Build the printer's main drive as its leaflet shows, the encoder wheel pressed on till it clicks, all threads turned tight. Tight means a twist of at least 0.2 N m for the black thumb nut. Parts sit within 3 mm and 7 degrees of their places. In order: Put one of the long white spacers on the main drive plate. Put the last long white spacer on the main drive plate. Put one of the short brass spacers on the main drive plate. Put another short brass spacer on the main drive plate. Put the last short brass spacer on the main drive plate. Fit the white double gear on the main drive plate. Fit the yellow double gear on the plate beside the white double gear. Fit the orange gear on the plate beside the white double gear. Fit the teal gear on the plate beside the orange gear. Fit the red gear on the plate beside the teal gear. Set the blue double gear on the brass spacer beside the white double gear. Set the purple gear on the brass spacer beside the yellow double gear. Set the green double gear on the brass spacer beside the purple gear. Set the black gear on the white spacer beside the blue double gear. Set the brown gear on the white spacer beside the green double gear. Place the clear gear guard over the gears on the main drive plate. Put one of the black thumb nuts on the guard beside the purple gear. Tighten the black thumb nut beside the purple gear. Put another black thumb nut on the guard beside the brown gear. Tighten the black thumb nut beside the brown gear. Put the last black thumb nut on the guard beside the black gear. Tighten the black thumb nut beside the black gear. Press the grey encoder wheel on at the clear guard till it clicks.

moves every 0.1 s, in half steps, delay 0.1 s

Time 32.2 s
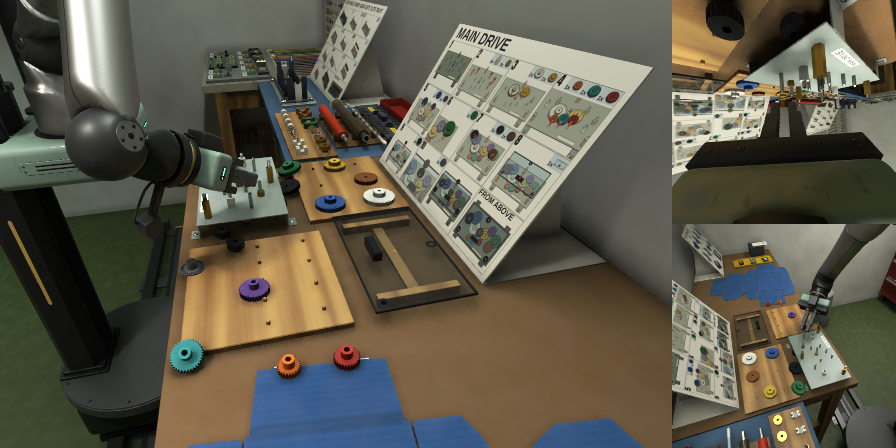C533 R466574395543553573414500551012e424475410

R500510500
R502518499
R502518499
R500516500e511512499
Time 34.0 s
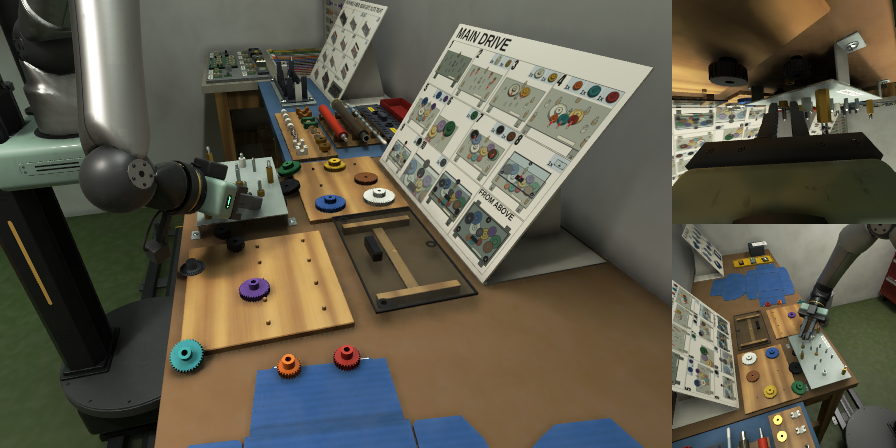C533 R466584395544553573414500551017e427482407

R500462500498498501500
R495446503489484505500
R486444504476466511500
R483462506465452514500
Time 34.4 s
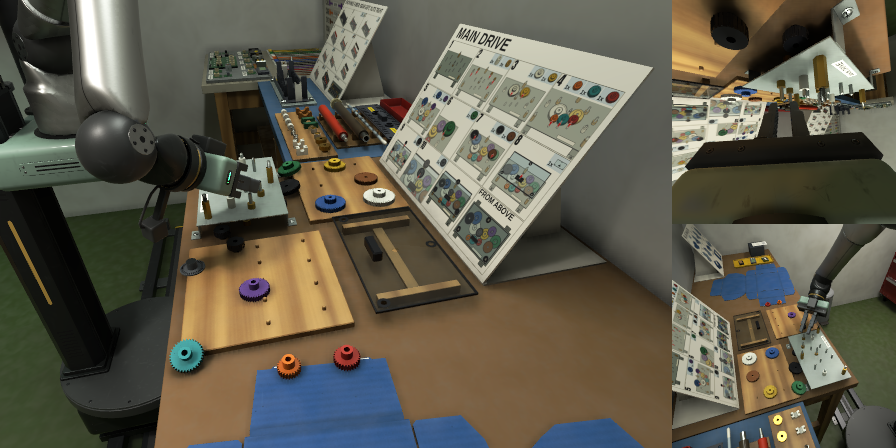C533 R466575395536559573410501544017e426477410

R478488506458442513500
R478502506453438509500
R476508505451438503505
R476510505450438497500
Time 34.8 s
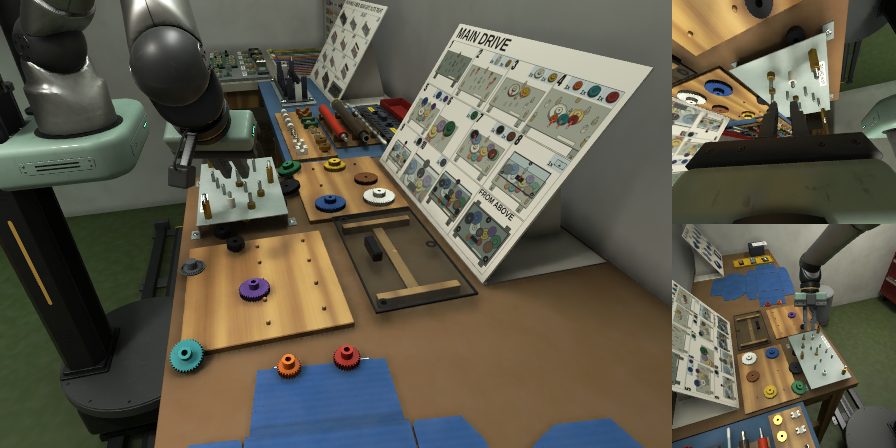C533 R461572396501582557400501501017e427469424

R476510505450438492500
R477510507452438487500
R477510507456436481500
R476510505458436476500
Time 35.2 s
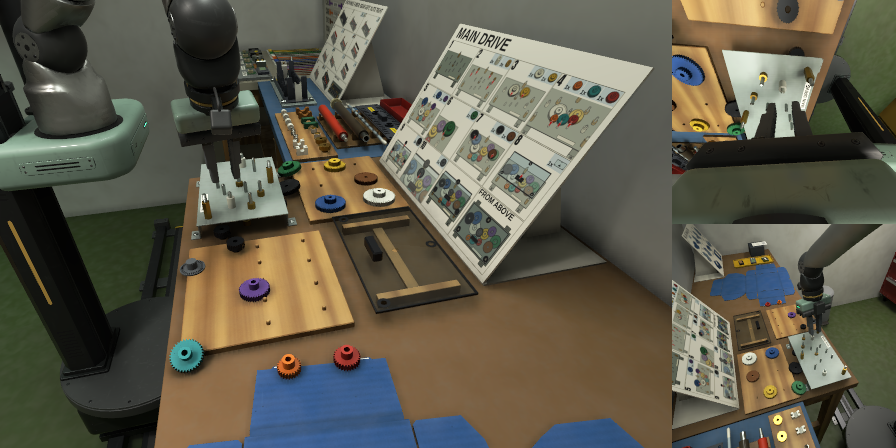C533 R456574397490597520411501454022e423459440

R478510504461438469500
R478510506466442465500
R480508505472446464500
R486504502481460474500
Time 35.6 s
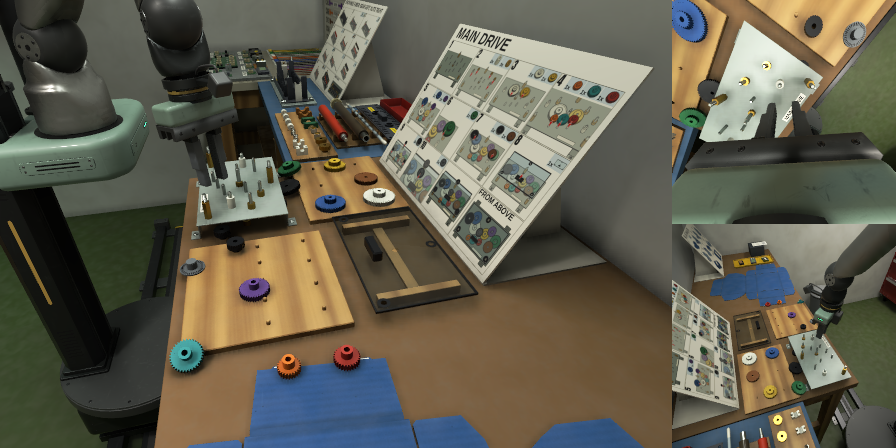C533 R451577399512599493442501419022e409448446

R493502499489476485500
R497502499496486491500e482496486
R496502500498490492500
R496502502496488491500
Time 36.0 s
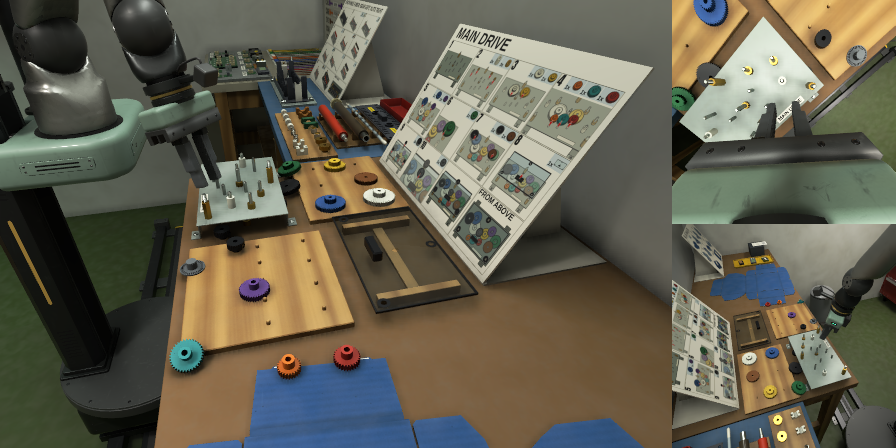C533 R449577399525596489457501410022e400445441

R496502502496488491500
R496502500498490492500
R496502500498488492500e475500470
R496502500496488491500
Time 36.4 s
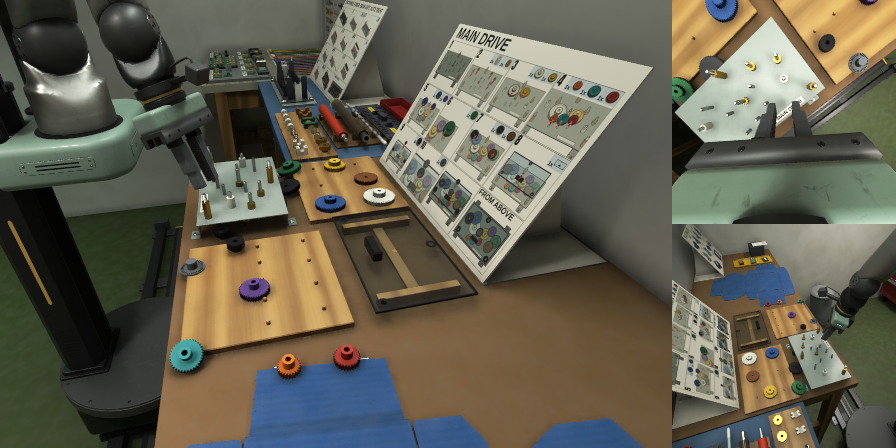C533 R448578399531594489464501407022e394445435

R496504502497488493500
R494502501497488493500
R496504502498488492500
R494502501498488492500
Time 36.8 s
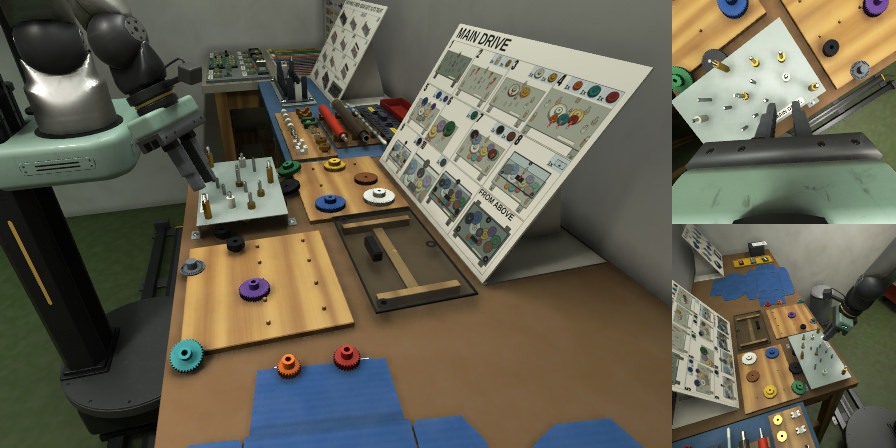C533 R447579399539592489474500403022e386445426

R496500502498488490500e425526429
R497498499499490489500e427530433
R496498497499490489500
R498500501498488492500
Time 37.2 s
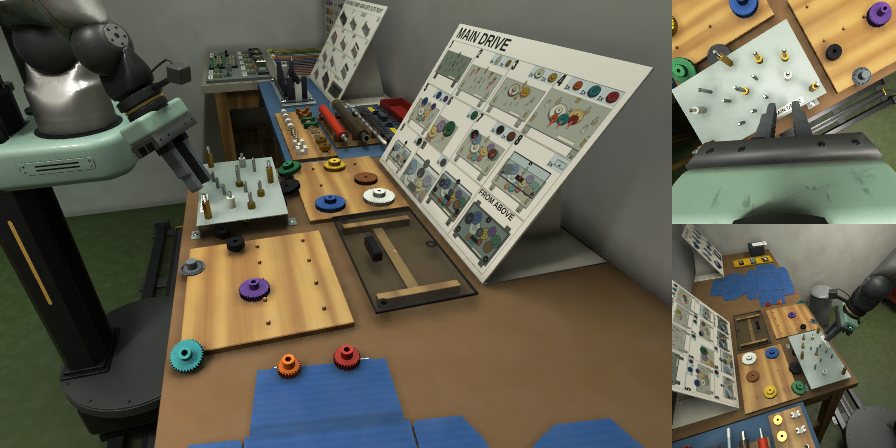C533 R446579399546589492482501402022e371450411

R496500502498488492500
R496502502499488489500
R496502500499490489500
R496500500498490492500
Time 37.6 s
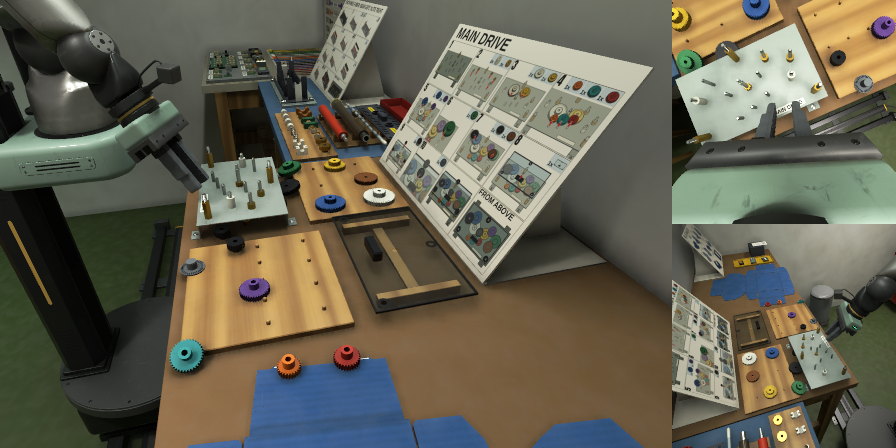C533 R445579400552585496491501400022e360457402

R496502502500486491500
R490506502502470477500
R482508504504450461500
R477506502507444455500
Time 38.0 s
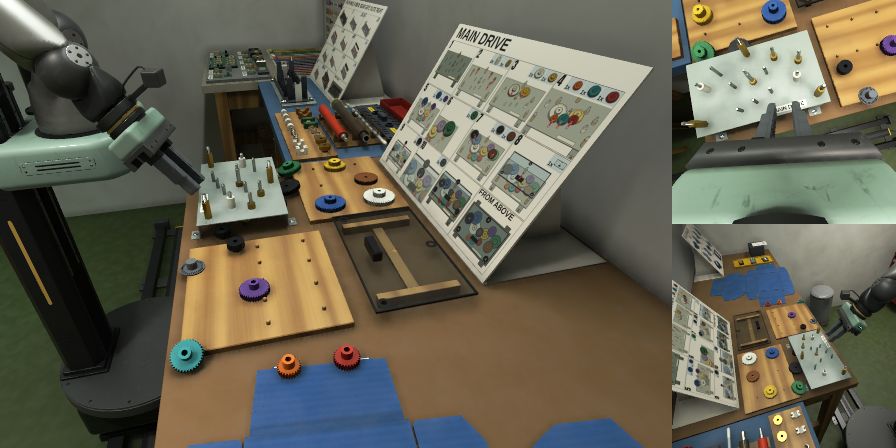C533 R443580400564577507510501401022e348465394

R480508505509446458500e435582464
R482508504510458469500e477552475
R487504501509472481500e493532481
R495502503507486490500e501516488
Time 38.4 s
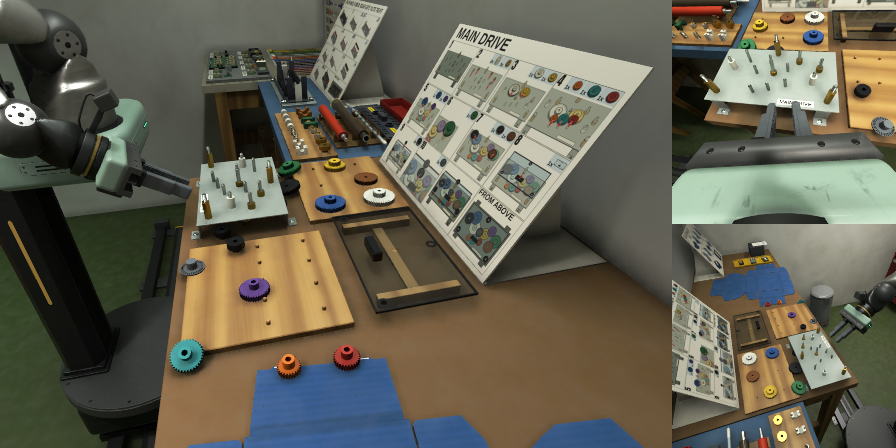C533 R439581401574556537545500411022e331484385

R501502502503496496500
hold
R500500500
R500498500
R500486500
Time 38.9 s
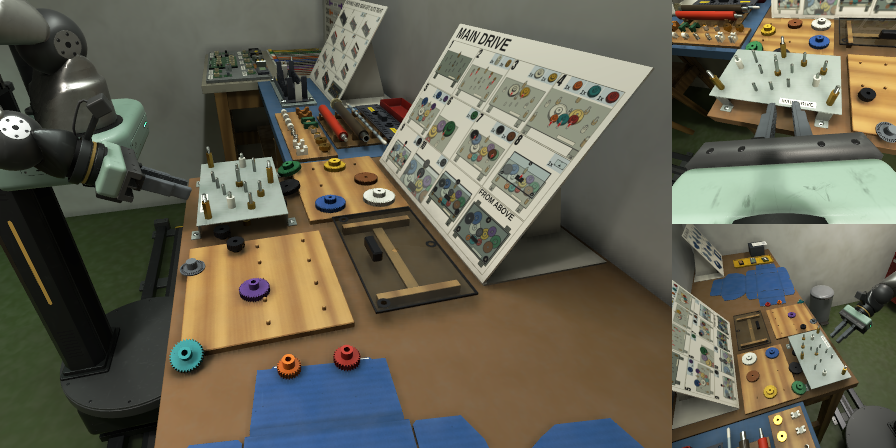C533 R439582401574553541548500412022e331486384

R500470500
R500452500e510448531
R500438500e524426546
R501444502e528430546
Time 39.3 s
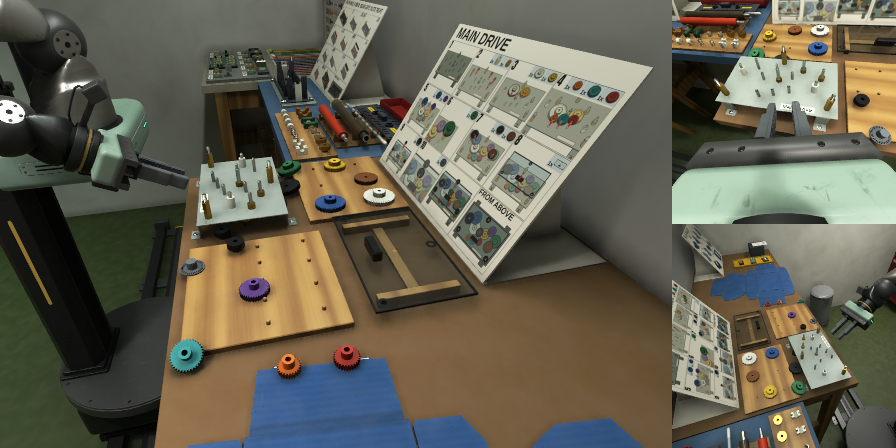C533 R439575401574553541548500412022e332479388

R501462502e518454534
R500480500
R500492500
hold
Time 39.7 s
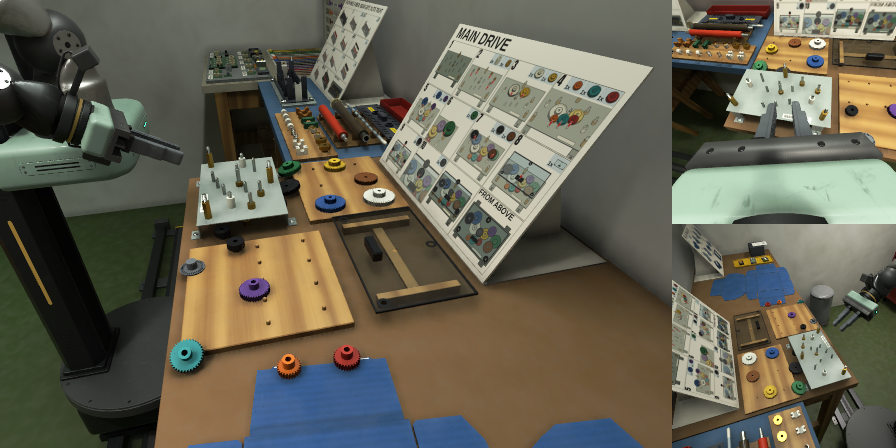C533 R439566401574553541548500412022e336468395

hold
hold
Re512492501
Re526482508
Re528480509
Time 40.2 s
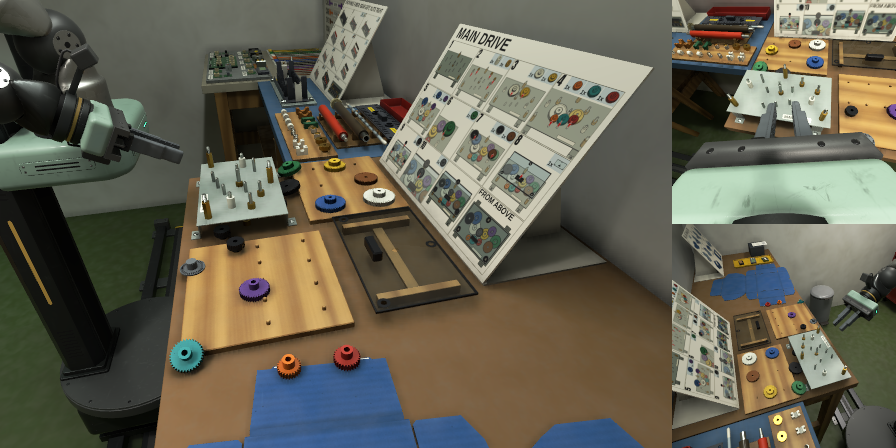C533 R439566401574553541548500412022e337468396

hold
hold
hold
B500498500
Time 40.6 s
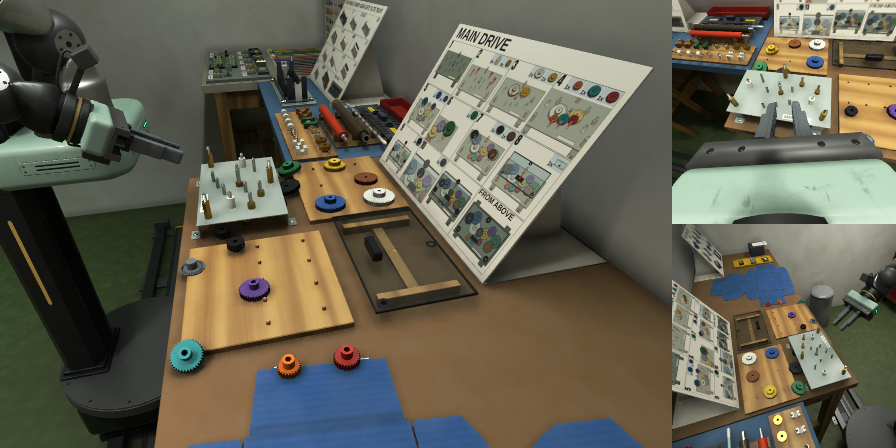C533 R439566401574553541548500412022e341465397

B500492500
B500482500
B500473500
B500464500
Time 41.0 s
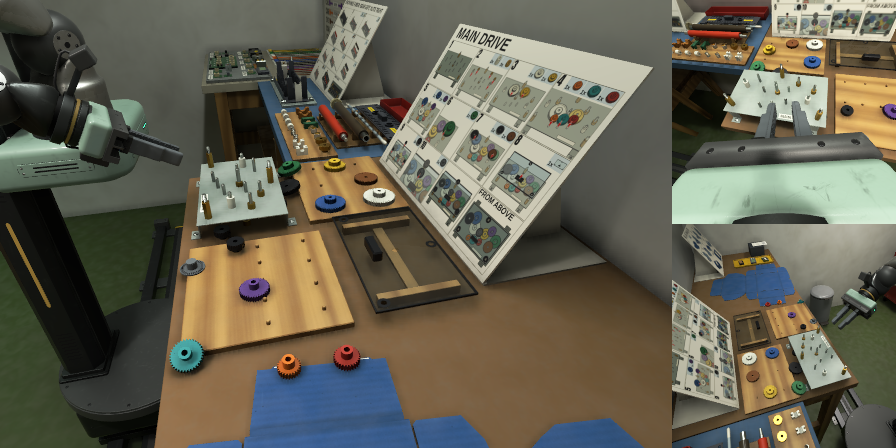C533 R439566399574553541548500412022e341465393

B500456500
B500449500
B500444500
B500439501
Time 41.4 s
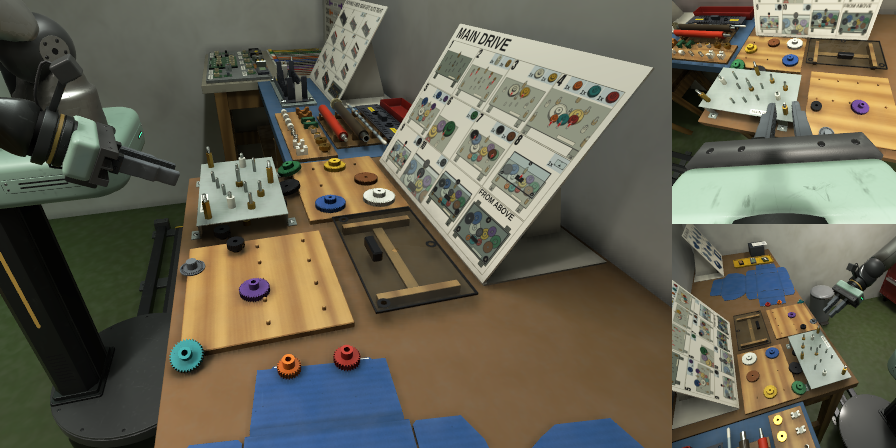C533 R444566379574553541548500412022e346465375

B500435501
B500433500
B500433500
B500433500
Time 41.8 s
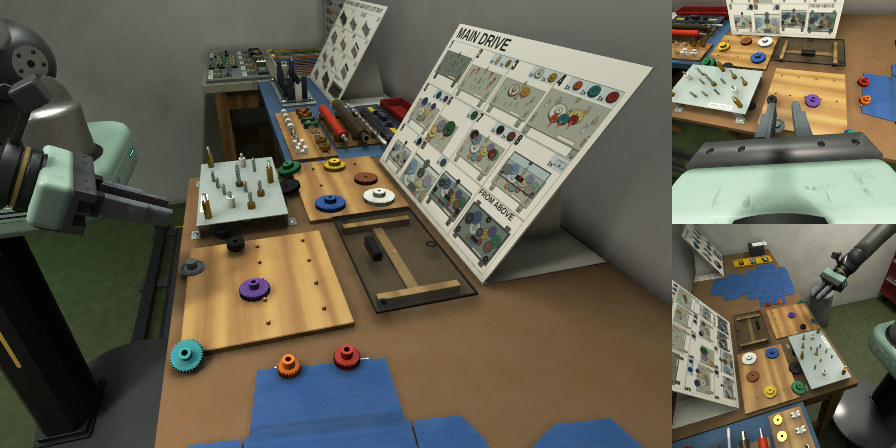C533 R451566352574553541548500412022e353465347

B500435500
B500439500
B500444501
R500500500 B500449501
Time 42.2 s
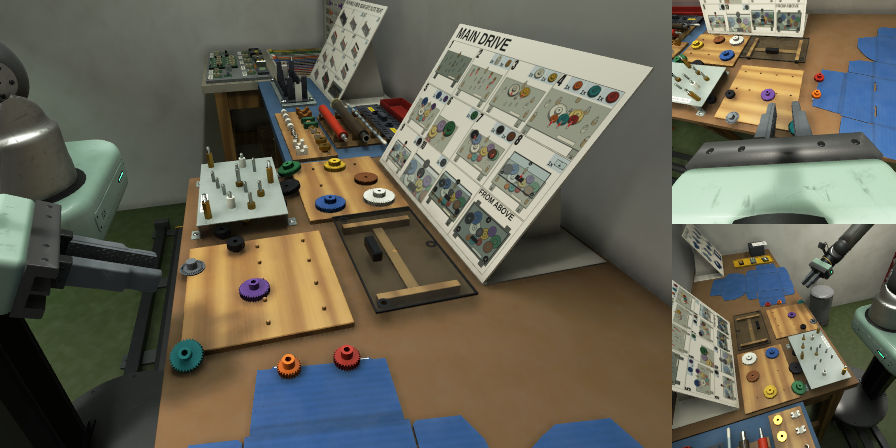C533 R458566324574553541548500412022e360465319

B500456500
B500464500
B500472500
B500481500
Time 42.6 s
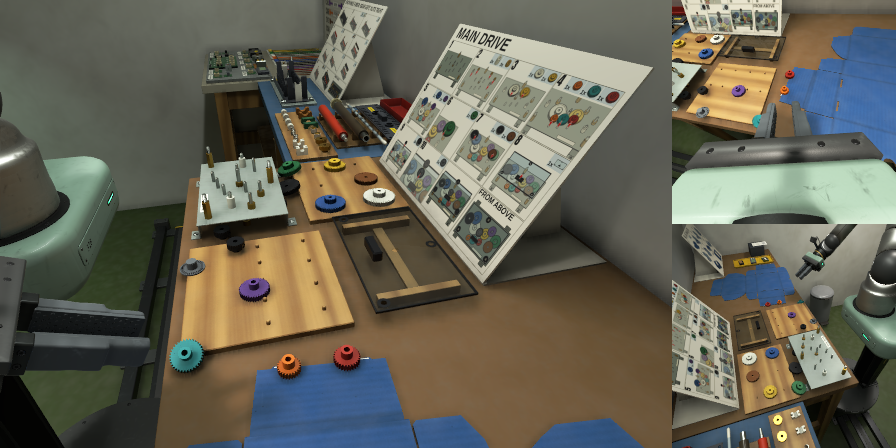C533 R463566304574553541548500413022e365465300

B500491500
hold
hold
hold
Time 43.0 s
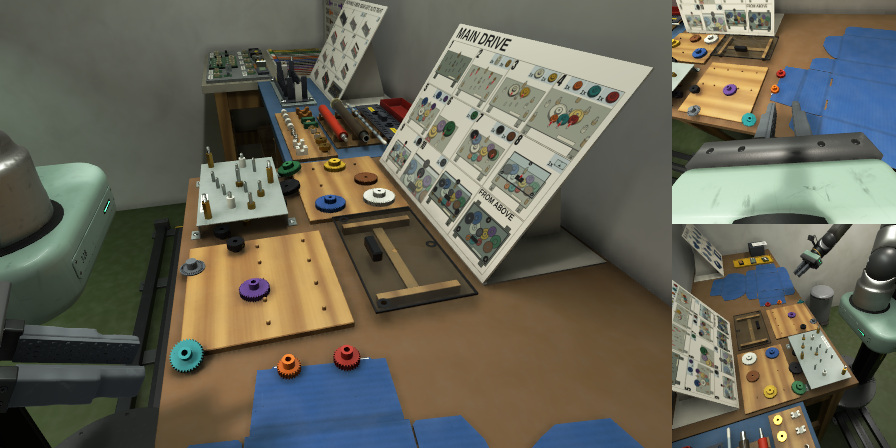C533 R464566299574553541548500413022e366465295

hold
R500498500
R500484504501498502500
R500468513500496504500
R502468537500488515500
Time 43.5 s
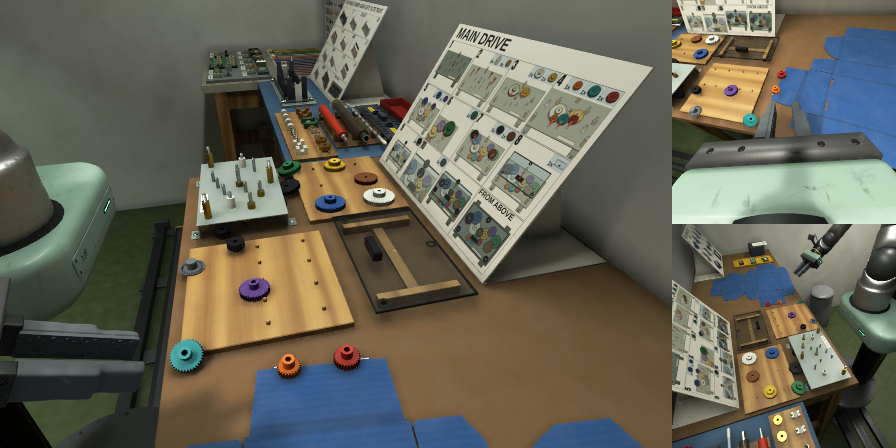C533 R464565300574553542549501413022e367464296

R503478563504478527540
R504490580507472534540
R502500585508472536540
R503506587509474538540
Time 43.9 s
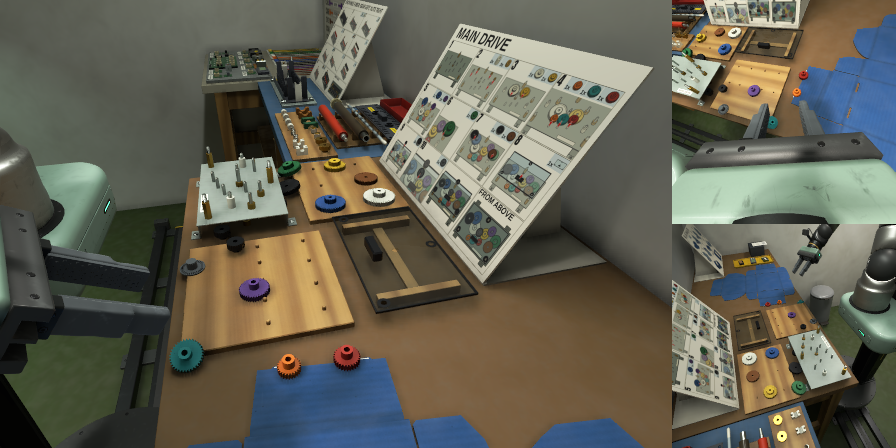C533 R465559312556564553560513421058e381452307

R502508590510474540540
R501506588511476539513
R502506585514478540500
R503506587514478540500
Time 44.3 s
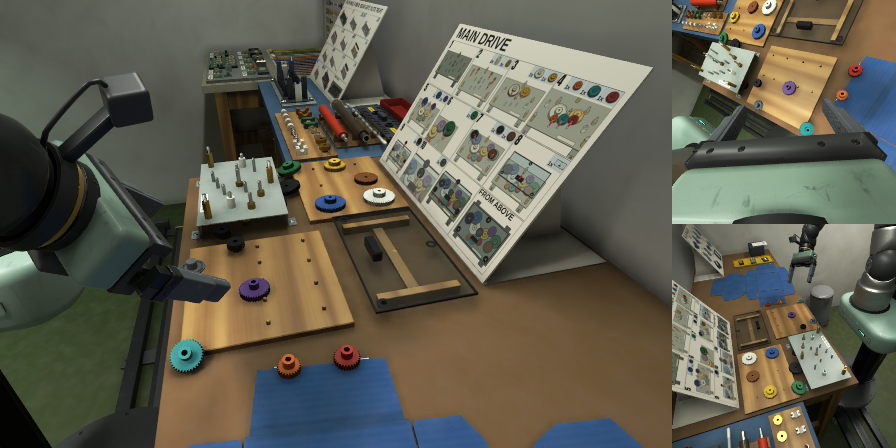C533 R465561329528571564567534433110e397449312

R503506587514480540500
R501504588515484542500
R503504587518486543500
R503506587518488543500
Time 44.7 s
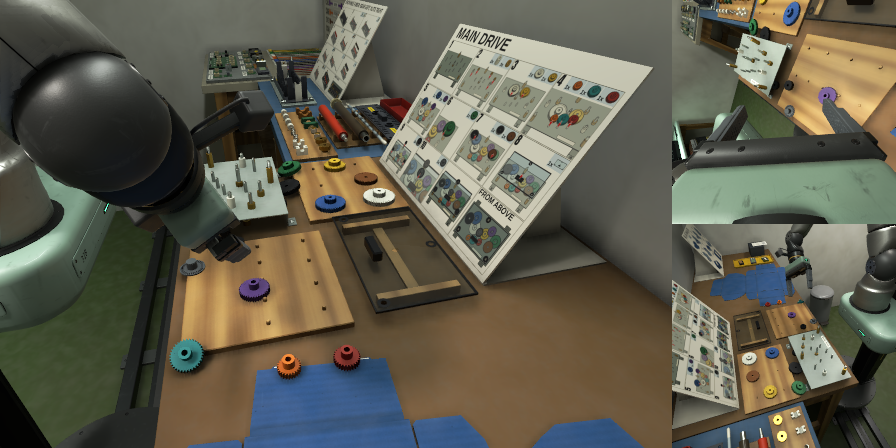C533 R465562349496567574561560449110e413453309

R502506585518490543500
R503504587518492543500
R502506585518494543500
R501512583519494540500
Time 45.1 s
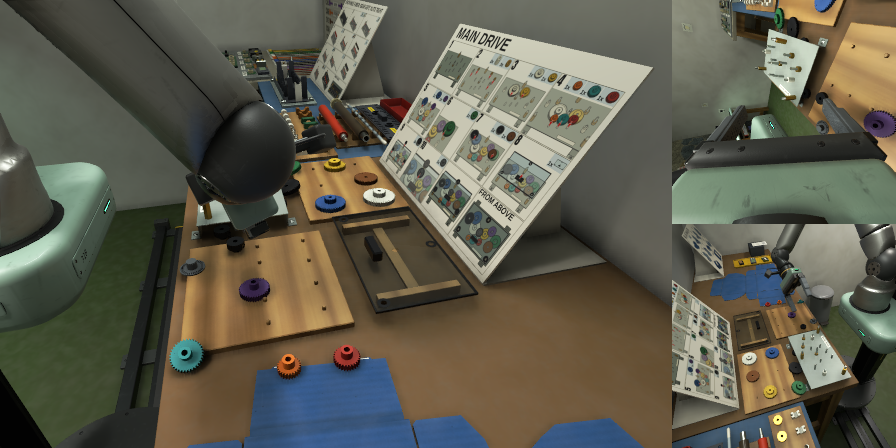C533 R466563370466548581538586464110e432464305

R504520575517498536500
R502534547511500524500
R500546520504500509500
R500544504
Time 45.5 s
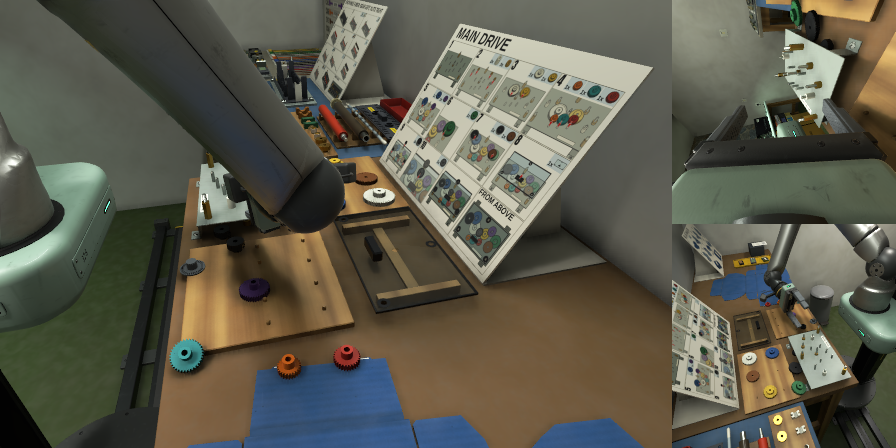C533 R466568386454528584514596476110e450479304

R501534502
R500518500
hold
R500500500500500500500
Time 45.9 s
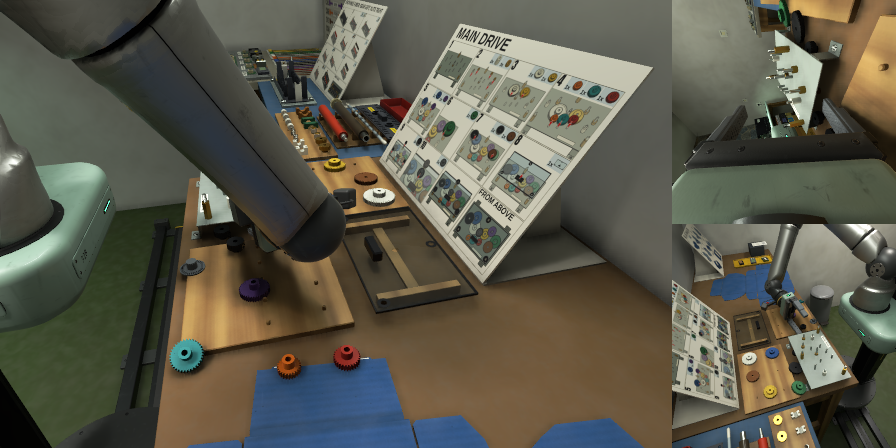C533 R466575387453527584513596476110e454486303

R500500500
hold
R498502510503500501500
R494502520506500504500
R488500526509500505500e508524489
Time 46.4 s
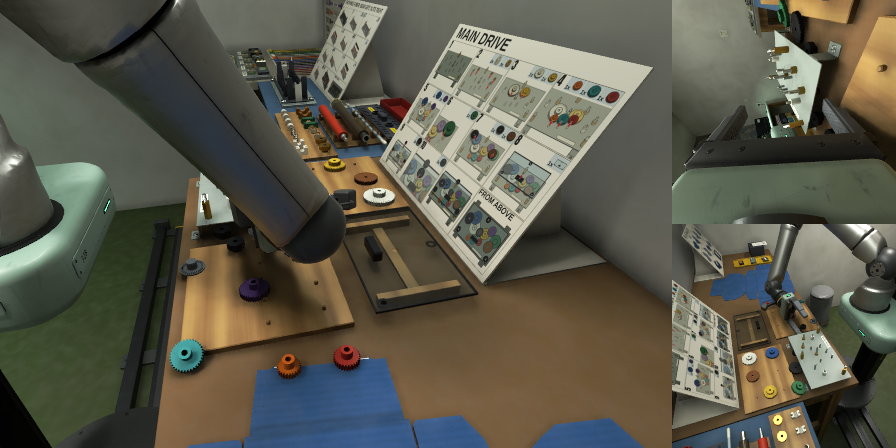C533 R466576387453527584513596477110e454486303

R484498527509500505500
R484498527509500505500
R487500528509500505500
R486500526509500505500
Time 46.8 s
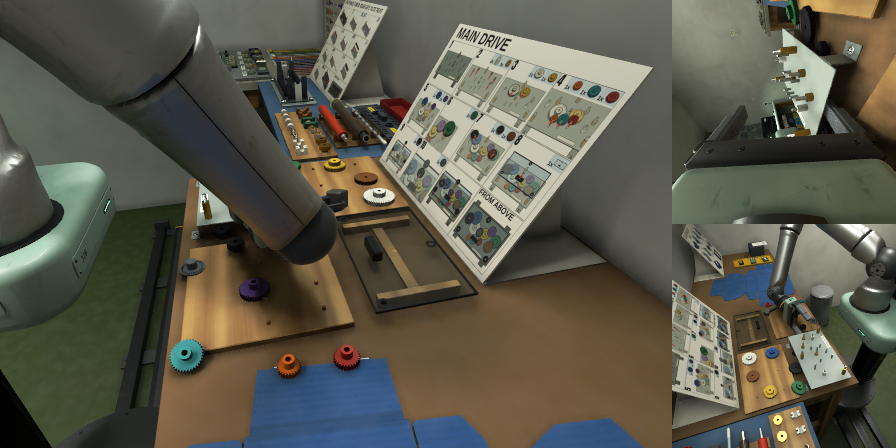C533 R463576393452519586509598483110e457491301

R488500521506500504500
R493502512
R499506503
R507506490497500499500
